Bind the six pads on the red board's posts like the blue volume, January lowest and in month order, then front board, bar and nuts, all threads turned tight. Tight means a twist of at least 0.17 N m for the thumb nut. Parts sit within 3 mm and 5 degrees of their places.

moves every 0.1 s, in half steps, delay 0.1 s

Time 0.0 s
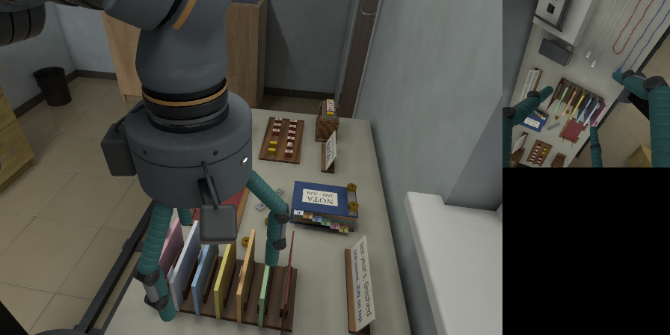C538 R488583311502600501451502413128e434518336

hold
B500502500
B500507500
B500515500
B500523500
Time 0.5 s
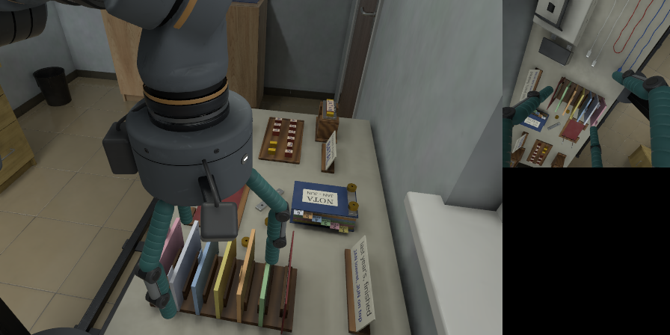C538 R488583312502600501451502413128e434518337

B500530500
B500536500
B501542500
B501547501
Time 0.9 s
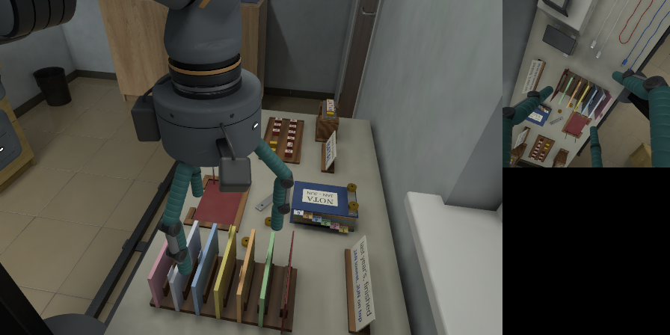C538 R490583326502600501451502413128e436518350

B500553501
B500558500
B500562500
B501564500
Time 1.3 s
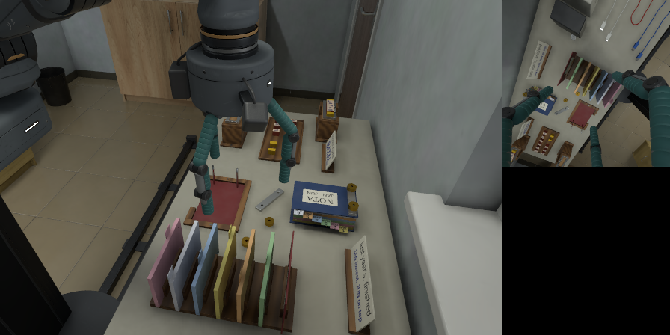C538 R495583354502600501451502413128e442518380

B501567500
B500569500
B500570501
B501570501
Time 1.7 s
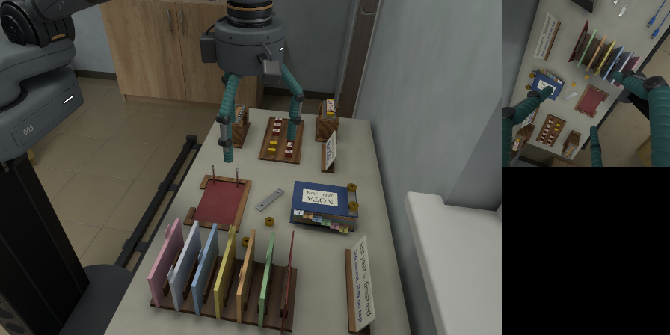C538 R500583380502600501451502413128e446519402

B501570500
B500569500
B501567500
B501564501
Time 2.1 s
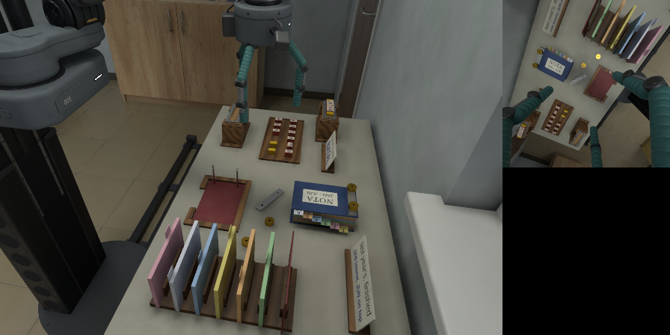C538 R506583414502600501451502413128e453518440

B500560501
B500556500
B501552500
B501546500
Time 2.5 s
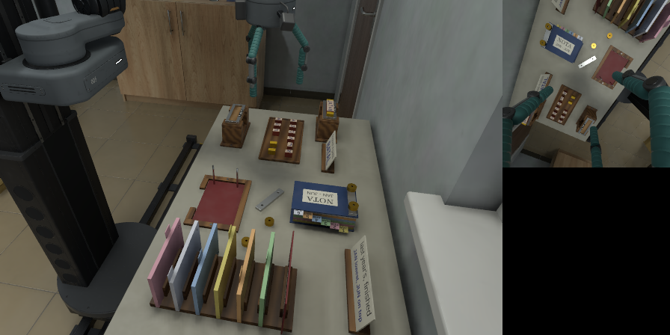C538 R511583440502600501451502413128e457518465

B500540500
B500534500
B500527500
B500520500
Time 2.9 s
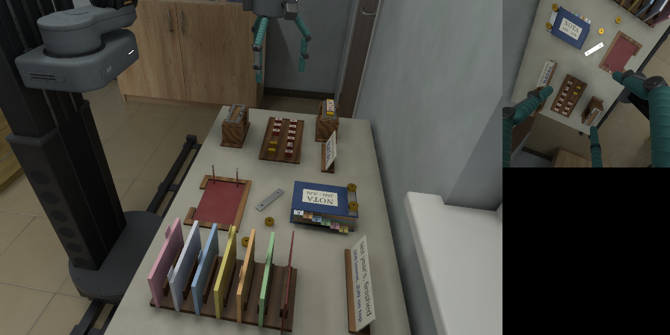C538 R513583455502600501451502413128e460518480

B501513500
B501506500
hold
hold
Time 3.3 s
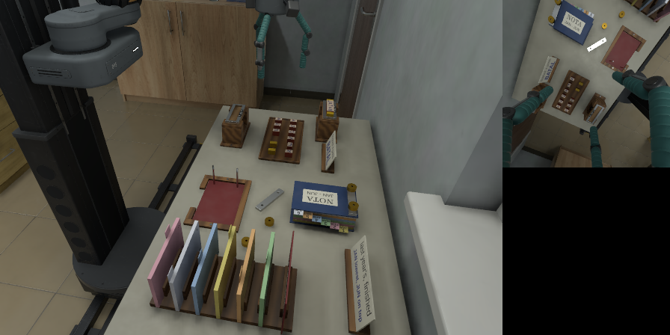C538 R514583458502600501451502413128e461518484

hold
hold
R499500493497488503460
R495500480493472504460
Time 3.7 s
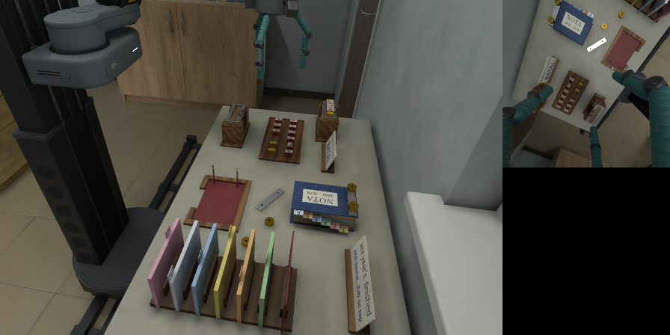C538 R514583458502600501452502412128e460518483

R491500464490452507460
R486500453488438508460
R486502447485428511460
R486500444484424512460
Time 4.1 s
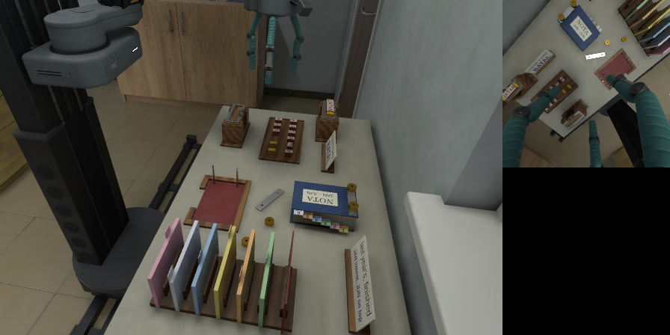C538 R512583449498600492490492401102e461516482

R488500446485422514460
R488500443485422516460
R486500442485424519460
R485500443487424521460e495496494
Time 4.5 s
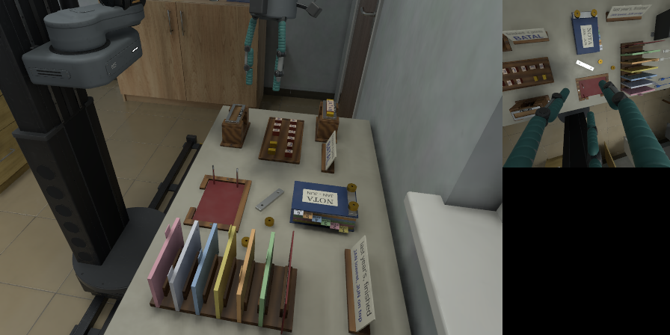C538 R509583435495597477555484418062e461513480

R486500444486424524468e497500494
R488498446486424526500
R486500444486426529500
R486500444489428532500
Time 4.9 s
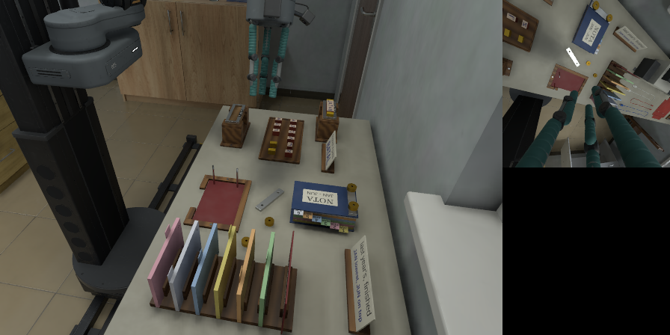C538 R506583423493593464593493464030e460512479

R486498444489428535500
R486498444487430536500
R488500446490430539500
R486500444491432541500
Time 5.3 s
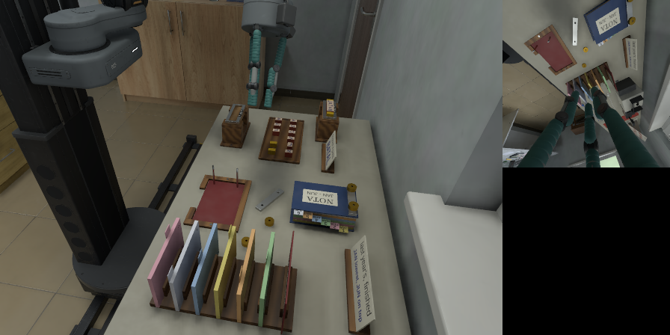C538 R503583411490587452596520517030e460511477

R488500443491434544500
R486498444491434546500e500504489
R488498446491436549500
R485498446491438549500
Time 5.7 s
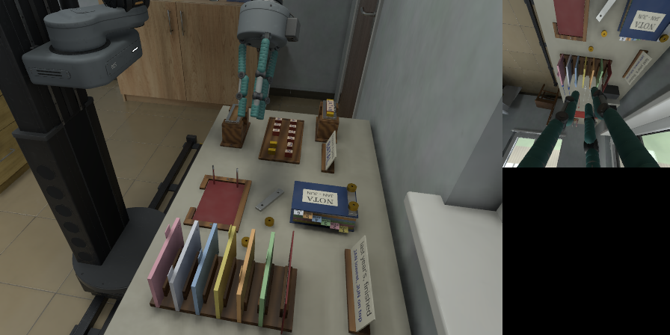C538 R500583398488580441564552557030e461511474

R486500444491440552500
R486500444492442554500
R488500446492444556500
R488498446494444558500
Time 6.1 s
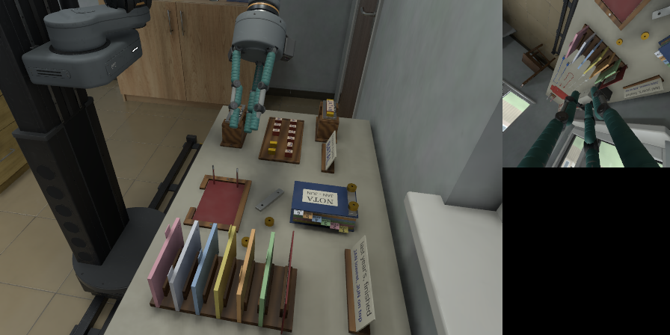C538 R497583386486570430508571570030e462511470

R488498446494448561500
R486498444495450562500
R486500444496452564500
R486500444495454565500
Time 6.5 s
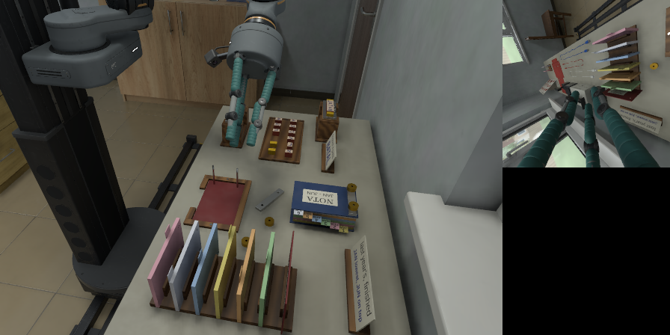C538 R494583373484561422449562559030e464512464

R488498446495456568500e509522475
R486498447495458568500
R486498447496460566500
R489500450496462564500
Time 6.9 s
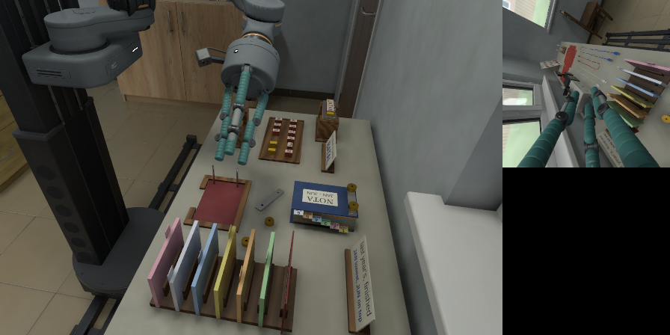C538 R491582363482550415413532537030e465515459

R493498460497470549500
R494500476497480532500
R496498487497490517500
hold
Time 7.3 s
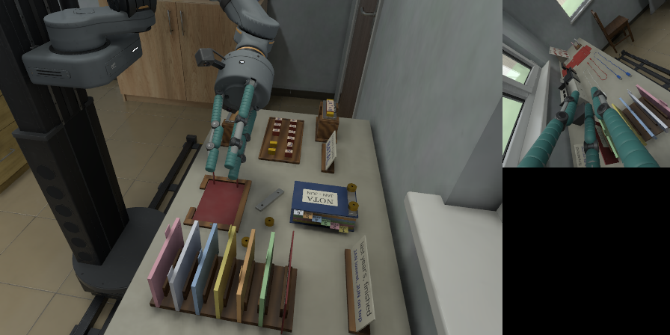C538 R490582355484543411402500518030e465517454

R500500500500500500500
hold
hold
R500506500e500508500
R500518500e500518500
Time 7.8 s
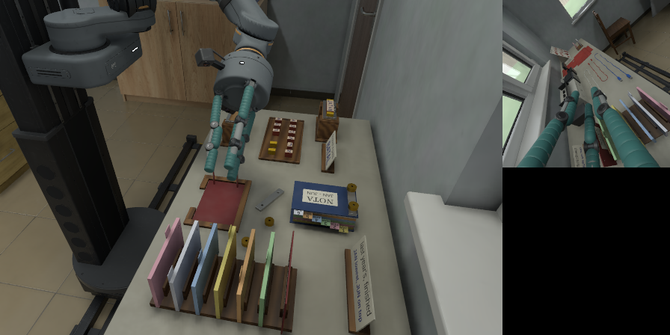C538 R490583355484542411402500517030e465518454

R500530500e500530500
R500540500e500540500
R500548500e500548500
R500552500e501550499
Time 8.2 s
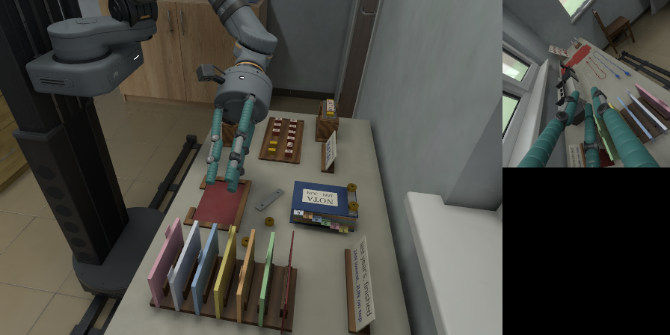C538 R489591355484542411402500517030e465527454

R501550501e501548499
R500548500e501546499
R500544500e500544500
R500542500e500542500
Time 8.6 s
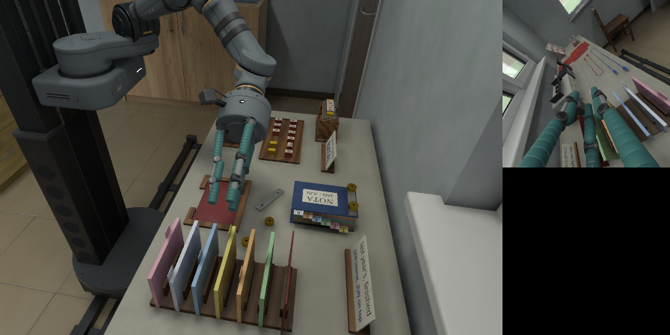C538 R490602355484542411402500517030e465537453

R500540500e500540500
R500536500e499538501
R500540500e500540500
R500540500e500540500
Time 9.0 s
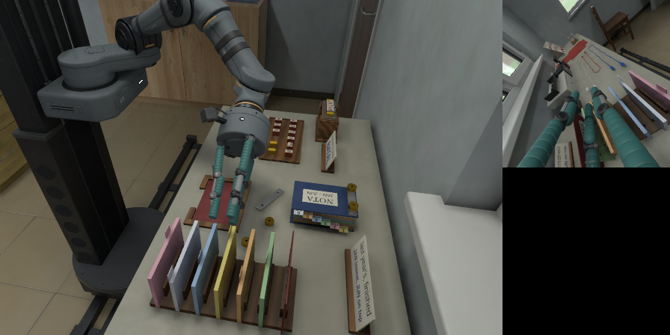C538 R490611355484542411402500517030e465546454

R500538500e500538500
R500536500e500536500
R500534500e500536500
R500534500e499536501
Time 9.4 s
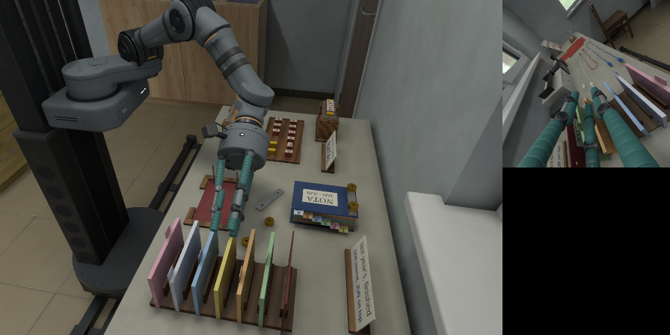C538 R490618355484542411402500517030e465552454

R500528500e499532501
R500516500e499520501
hold
hold
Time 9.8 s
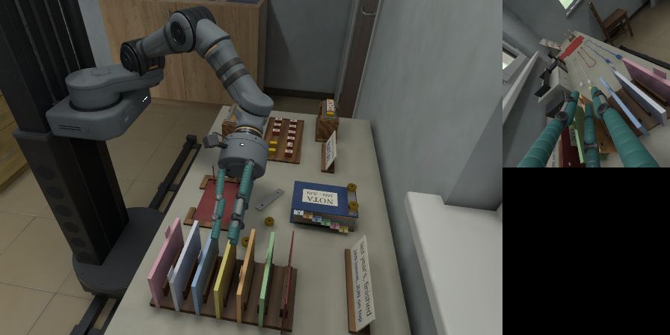C538 R490623355484542411402500517030e465559454

R500502500
hold
hold
R500522486
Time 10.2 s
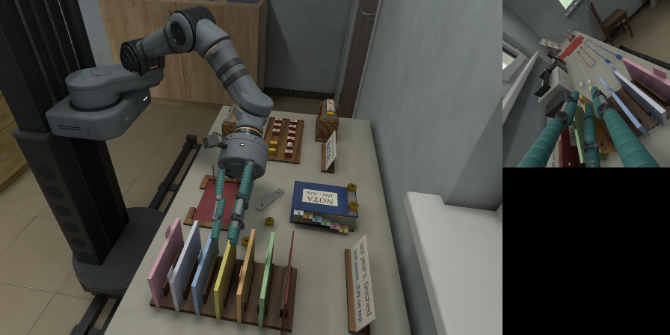C538 R490623355484542411402500517030e465559454

R498544472
R496560460
R496564460
R494558464
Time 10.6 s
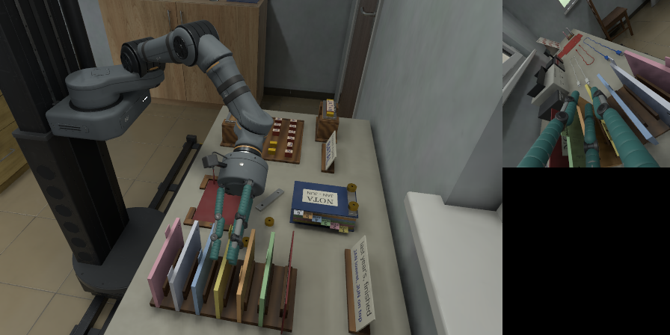C538 R489635347483542411402500518030e467568446

R497546473
R498526486500498497500
hold
hold
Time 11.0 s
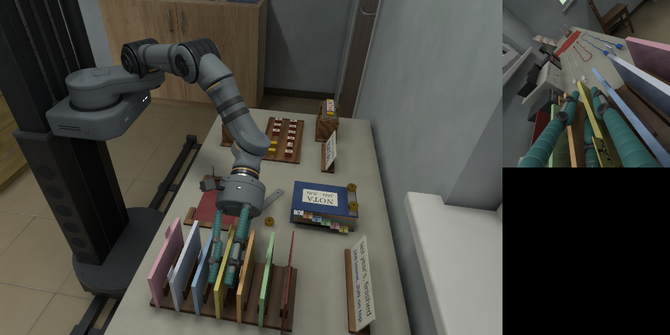C538 R488641343485542411402501517030e467573443

hold
R500500500501500501470
hold
hold
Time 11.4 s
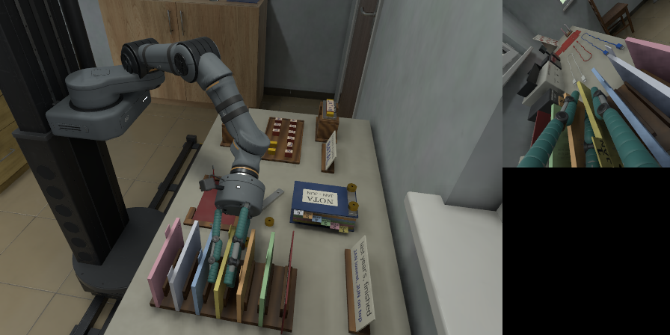C538 R488641344484543411401500517026e467573443

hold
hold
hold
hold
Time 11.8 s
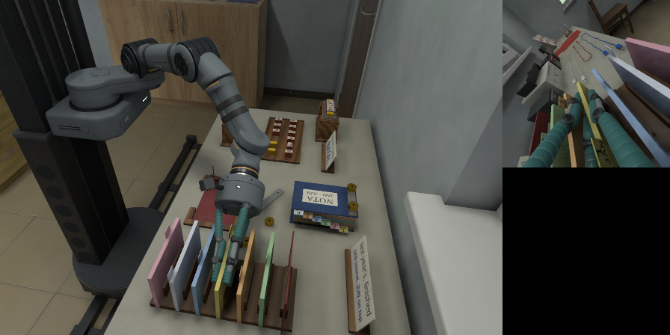C538 R488641344484543411402500517015e467573443

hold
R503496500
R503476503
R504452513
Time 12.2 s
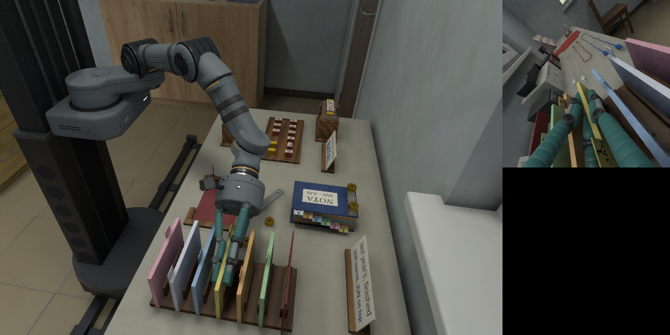C538 R488640344484543411402500517014e467573443

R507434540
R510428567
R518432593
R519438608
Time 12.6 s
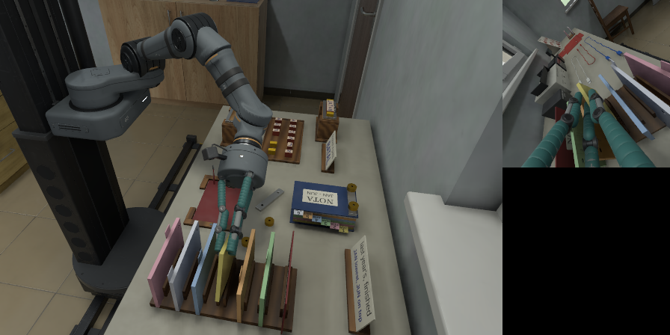C538 R491625357485543411401500516016e466558455

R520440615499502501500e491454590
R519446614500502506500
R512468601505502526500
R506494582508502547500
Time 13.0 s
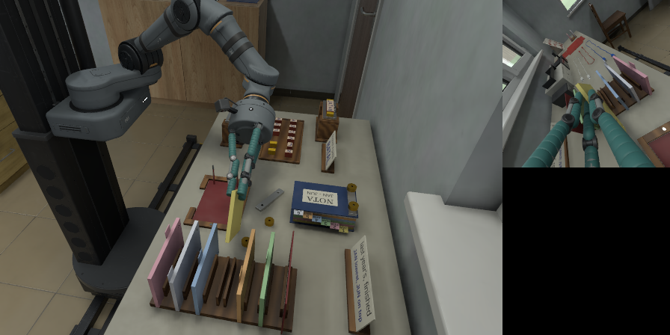C538 R494614379484542411401496516014e464551469

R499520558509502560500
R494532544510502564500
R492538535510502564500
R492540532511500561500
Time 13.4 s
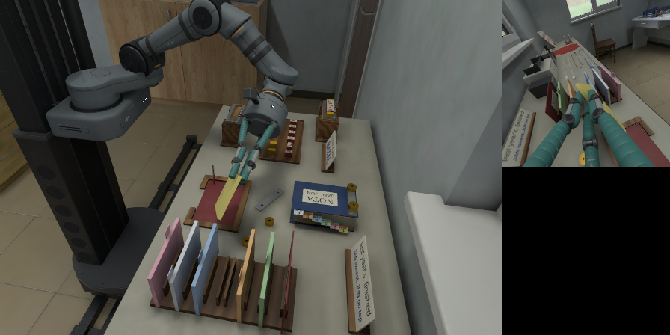C538 R494619393462536415416447515014e477558473

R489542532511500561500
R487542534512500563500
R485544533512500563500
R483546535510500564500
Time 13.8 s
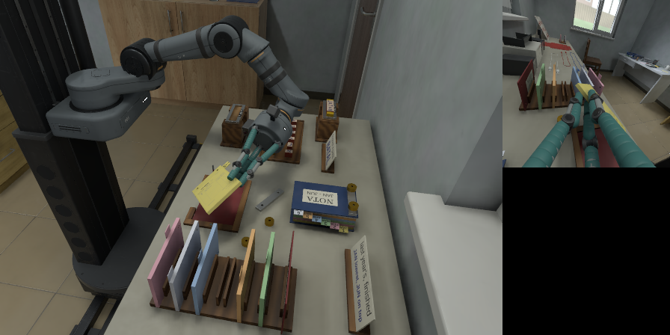C538 R492628399450524417445417509014e485569473

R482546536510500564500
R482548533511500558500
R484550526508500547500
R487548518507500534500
